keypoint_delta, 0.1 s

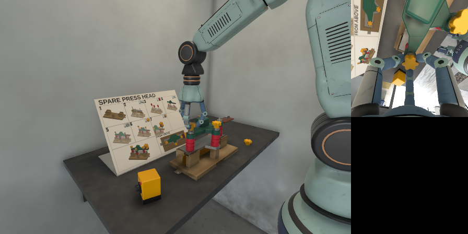R 58 212 613, 1 100 0, 61 0 -79, 27, tips 0 -20 146, 20 12 146, -18 11 146. Base. Camera 391, 0 29 96, 100 -1 0

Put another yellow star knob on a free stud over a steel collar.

R500500500512500490488500510t500521489i472483482m526485484 B500500500
